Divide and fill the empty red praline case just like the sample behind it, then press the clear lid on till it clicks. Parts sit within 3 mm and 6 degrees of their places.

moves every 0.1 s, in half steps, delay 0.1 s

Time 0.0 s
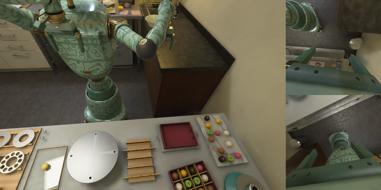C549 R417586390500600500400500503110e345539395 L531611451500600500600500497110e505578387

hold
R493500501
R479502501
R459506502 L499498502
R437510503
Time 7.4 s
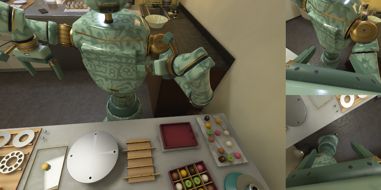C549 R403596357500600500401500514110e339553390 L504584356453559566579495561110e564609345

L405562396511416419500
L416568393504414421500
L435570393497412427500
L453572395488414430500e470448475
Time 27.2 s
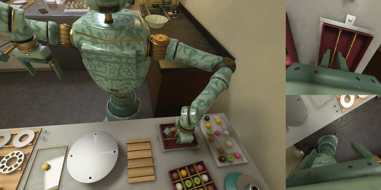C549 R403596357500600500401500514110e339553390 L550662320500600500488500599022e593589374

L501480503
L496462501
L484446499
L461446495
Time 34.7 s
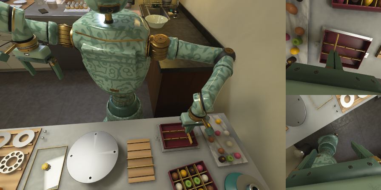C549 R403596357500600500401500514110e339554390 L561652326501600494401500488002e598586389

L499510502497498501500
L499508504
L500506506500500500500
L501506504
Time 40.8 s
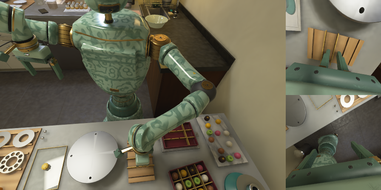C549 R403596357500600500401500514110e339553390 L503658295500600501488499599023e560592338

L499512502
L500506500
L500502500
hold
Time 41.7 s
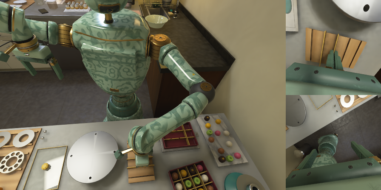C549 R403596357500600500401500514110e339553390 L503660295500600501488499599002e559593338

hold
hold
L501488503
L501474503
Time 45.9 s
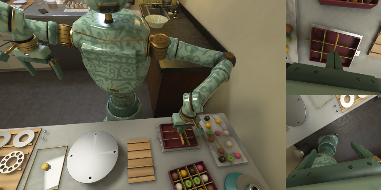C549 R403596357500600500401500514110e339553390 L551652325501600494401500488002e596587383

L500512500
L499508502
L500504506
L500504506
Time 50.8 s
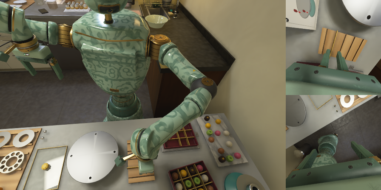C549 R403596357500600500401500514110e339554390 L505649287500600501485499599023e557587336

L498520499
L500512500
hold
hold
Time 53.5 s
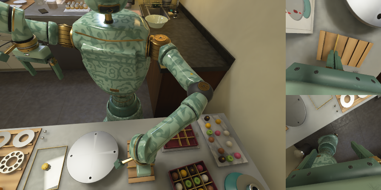C549 R403596357500600500401500514110e339554390 L504655287500600499484501599002e557590336

L519468517500470500500
L524476523500464500500
L526484528498464499500
L528490529498466499500
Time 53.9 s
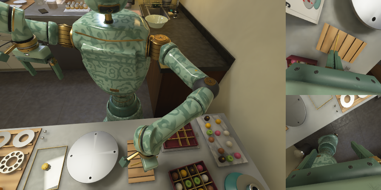C549 R403596357500600500401500514110e339554390 L509648291500600499462501592002e564588340

L530492529500464500500
L530496529500464500500
L530498531499464502500
L530498531497464501500
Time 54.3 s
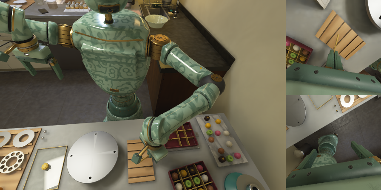C549 R403596357500600500401500514110e339554390 L514647297500600498442502581002e569588344

L530500529498466499500
L530500529500466500500
L530500529499464502500
L530500531499464502500
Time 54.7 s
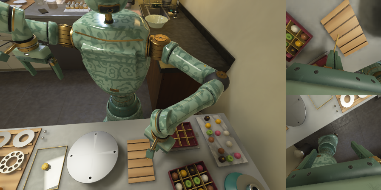C549 R403596357500600500401500514110e339554390 L521647303500600496422503563002e576589350

L530500531499466502500
L528498529497466501500
L528498529497466501500
L530500531499464502500
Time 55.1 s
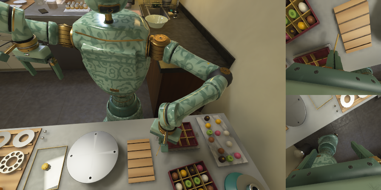C549 R403596357500600500401500514110e339554390 L528647310500600495407502537002e584590359

L530500531499464502500
L530500529499466502500
L530498529499466502500
L530498529499464502500
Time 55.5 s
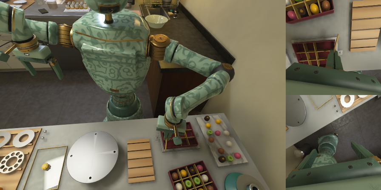C549 R403596357500600500401500514110e339554390 L534647316500600494401501511002e590590368

L528500531499466502500
L525504525500476500500
L521510520500486500500
L513516513500494500500
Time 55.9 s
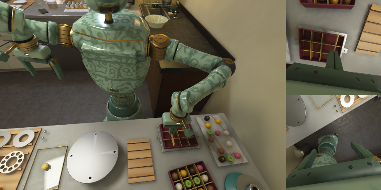C549 R403596357500600500401500514110e339554390 L539648322501600493400500491002e593589373

L504518506
L499512502
L498506499
hold
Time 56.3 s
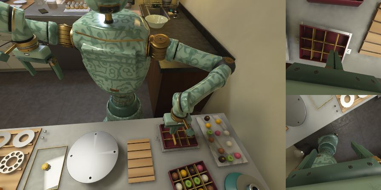C549 R403596357500600500401500514110e339554390 L541651323501600493401500488002e594589375

hold
hold
L499506502
L499512502499498502500
L499514502
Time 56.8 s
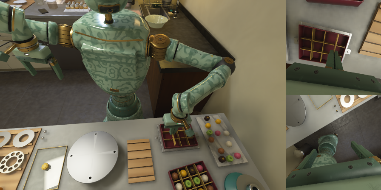C549 R403596357500600500401500514110e339554390 L541652323501600493401500488002e593590375

L499512502
L499508504
L500504506
L501506504
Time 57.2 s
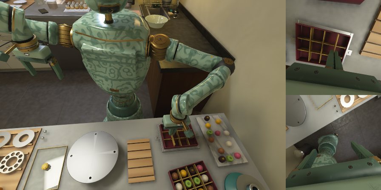C549 R403596357500600500401500514110e339554390 L541655324500600493401499487002e593590375

L499508502504500499500
L500508500506500500500
L501510498508500501500
L500514500508500501500
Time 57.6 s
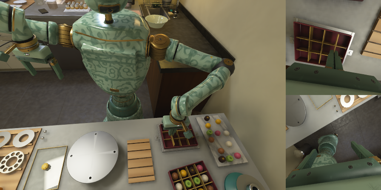C549 R403596357500600500401500514110e339554390 L541656324500600495401500487002e593591375

L500516500
L500516500502500501500
L500514500
L500510500
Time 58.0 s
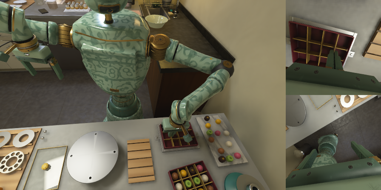C549 R403596357500600500401500514110e339554390 L541660324500600500401500487002e592592373

L500506500
L500504500
hold
hold
L499504502500500500531
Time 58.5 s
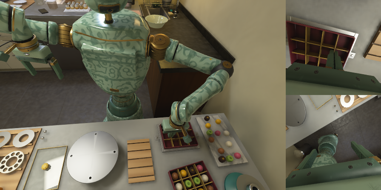C549 R403596357500600500401500514110e339554390 L541661324500600500401500487002e592592373

hold
hold
L500498500
L500490500
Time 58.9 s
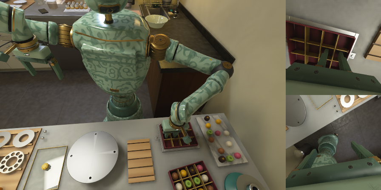C549 R403596357500600500401500514110e339554390 L541662324500600500401500487033e592593373

L500478500
L506458500
L516434497
L537430490
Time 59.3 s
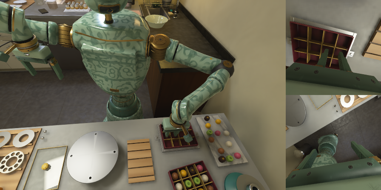C549 R403596357500600500401500514110e339554390 L542655323500600499401500487033e593590374

L568448479
L592470472
L601488471
L601498469
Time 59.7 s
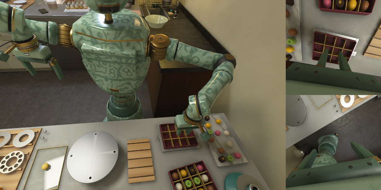C549 R403596357500600500401500514110e339554390 L557645319499600500401499487033e596587381

L601500469501500498500
L604500468
L601500469
L601500469
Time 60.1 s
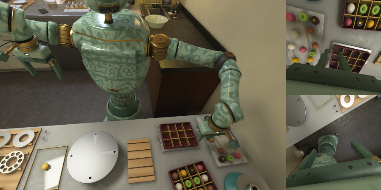C549 R403596357500600500401500514110e339554390 L577645313499600500401499487033e596587382

L603500470
L603500470
L601502469e486502461
L590502472e483498458
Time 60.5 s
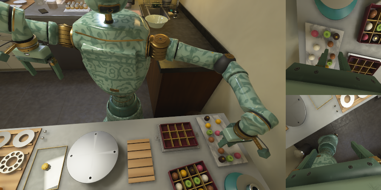C549 R403596357500600500401500514110e339554390 L599645307499600500401499487033e595588378

L571500478499502497500
L548502485
L524510491
L508512496
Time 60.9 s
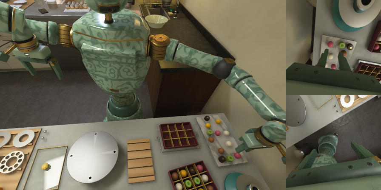C549 R403596357500600500401500514110e339554390 L615646302499600500401499488033e591588369

L502508501
hold
L500500500
hold
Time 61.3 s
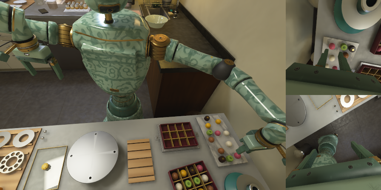C549 R403596357500600500401500514110e339554390 L616647302500600500401500488033e591588369

hold
hold
L502510501
L504520499
L506532500
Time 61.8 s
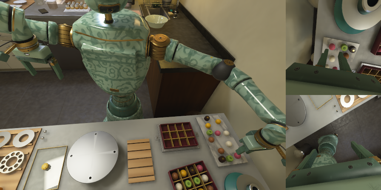C549 R403596357500600500401500514110e339554390 L616650302500600500401500488033e590589369

L507538498
L506534500
L504528501
L502522501
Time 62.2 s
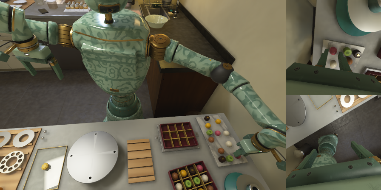C549 R403596357500600500401500514110e339554390 L617656301500600500401500488033e589591367

L500516500
hold
hold
hold
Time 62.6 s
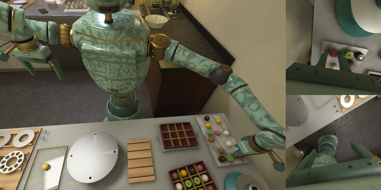C549 R403596357500600500401500514110e339554390 L617659301500600500401500488033e589593367

L500498500500500500497
hold
L500500500500500500497
hold
L499500502500500500497
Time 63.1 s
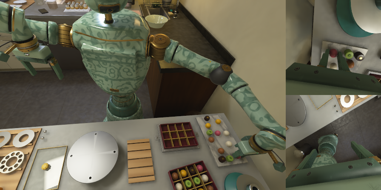C549 R403596357500600500401500514110e339554390 L617659301500600500401500488027e589593366

hold
L499496502
L500486500
L497470501
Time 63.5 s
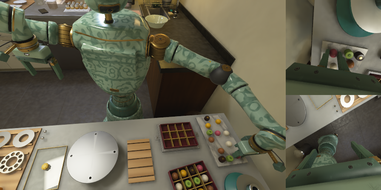C549 R403596357500600500401500514110e339554390 L617659301500600500401500488026e589593367

L479450506
L457440509
L430454512
L406476515
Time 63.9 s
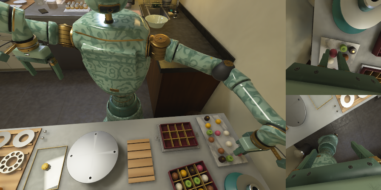C549 R403596357500600500401500514110e339554390 L613650302500600500401500488026e591589371

L393490516
L390498518
L390500519
L390500519
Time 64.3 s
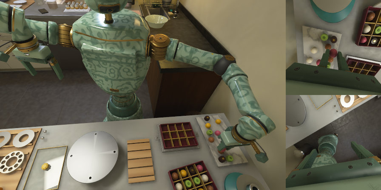C549 R403596357500600500401500514110e339554390 L589647305500600500401500488026e594588377

L390500519
L390500518
L390500518
L390500518
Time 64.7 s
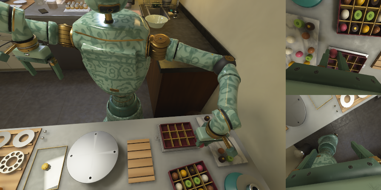C549 R403596357500600500401500514110e339554390 L568647308500600500401500488026e594588376

L390498518e481504462
L397500516e478504459
L415504513
L439508511
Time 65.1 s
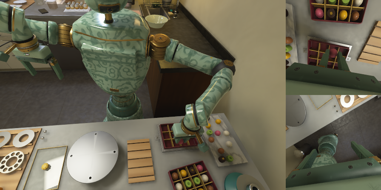C549 R403596357500600500401500514110e339553390 L545647312500600500401500488026e590590368

L468514508
L488518504
L499512502
L500504500
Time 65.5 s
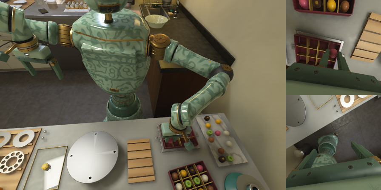C549 R403596357500600500401500514110e339553390 L537650313500600500401500488026e587592364

hold
L500500500
hold
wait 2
L501512503
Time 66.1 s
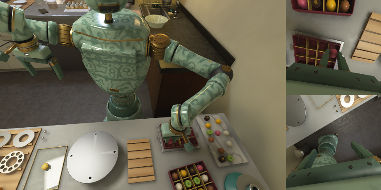C549 R403596357500600500401500514110e339553390 L537651313500600500401500488026e587592364

L501526503
L502530501
L500524500
L500512500
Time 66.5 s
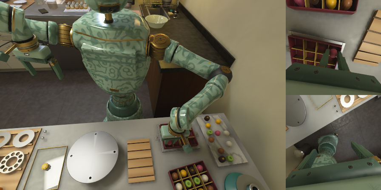C549 R403596357500600500401500514110e339553390 L537656313500600500401500488026e587593364

L499504502
hold
hold
hold
L500500500500500500507
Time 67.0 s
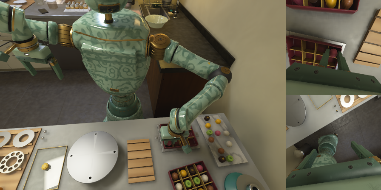C549 R403596357500600500401500514110e339553390 L537657313500600500401500488026e587594364

hold
hold
hold
L502492501
L504478501
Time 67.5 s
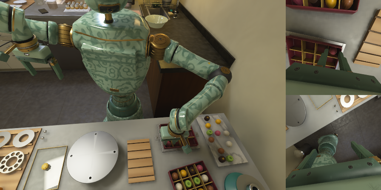C549 R403596357500600500401500514110e339553390 L537657313500600500401500488033e587594364

L523468501
L556466502
L584474501
L601488503
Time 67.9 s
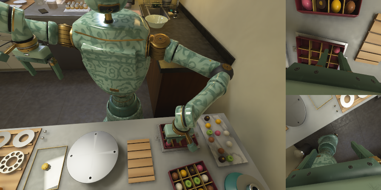C549 R402596357500600500401500514110e339553390 L543652313500600500401500488033e590591368

L608496501
L609500501
L609500503
L611500504
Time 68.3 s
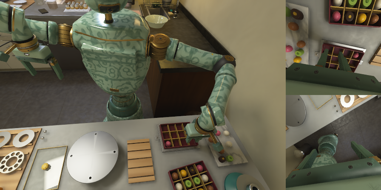C549 R403596357500600500401500514110e339553390 L568650314499600500401499488033e596588381

L609498501
L609498501
L608500501
L609500501
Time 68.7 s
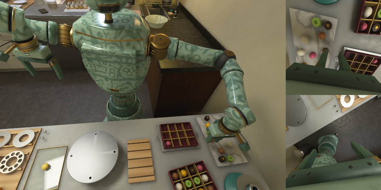C549 R403596357500600500401500514110e339553390 L589650314499600500401499488033e597586385

L595500501
L576502501
L549508500
L523516500
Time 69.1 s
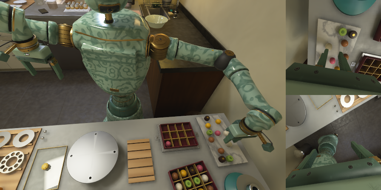C549 R403596357500600500401500514110e339553390 L610650315499600500401499488033e597587385

L506516500
L500508500
hold
L499500502
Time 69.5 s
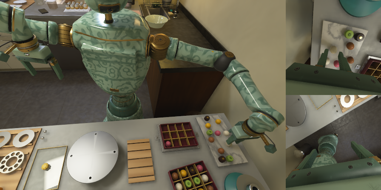C549 R403596357500600500401500514110e339553390 L613653315500600500401500488033e597587384

hold
hold
hold
L500510500500498500500
L499522502
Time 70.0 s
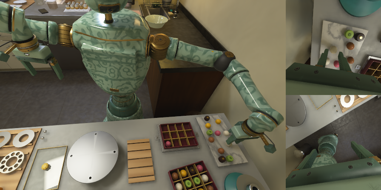C549 R403596357500600500401500514110e339553390 L613653315500600500401500488033e597587384

L497524501
L498516499
L500508500
hold
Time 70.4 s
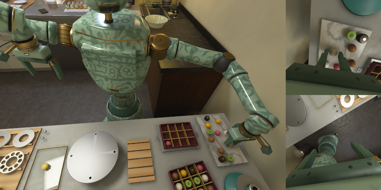C549 R403596357500600500401500514110e339553390 L613658315500600500401500487033e596588383

hold
hold
L500500500500500500497
hold
L499498502500500500497
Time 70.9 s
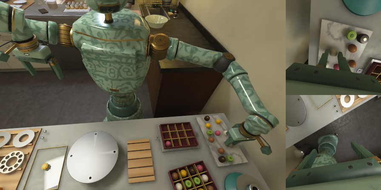C549 R403596357500600500401500514110e339553390 L613658315500600500401500487030e596588383

L499498502
L500498500500500500497
hold
L500500500500500500497
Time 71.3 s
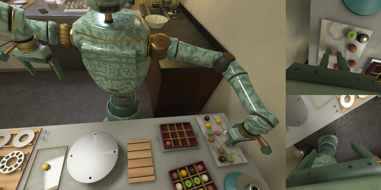C549 R403596357500600500401500514110e339553390 L613658315500600500401500487024e596588383

hold
L499492502
L497480501
L484468503
L458460505
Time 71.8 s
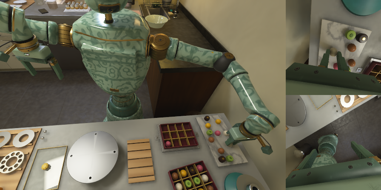C549 R403596357500600500401500514110e339553390 L612655315500600500401500487024e597587384

L432464508
L411480512
L400494514
L396498515
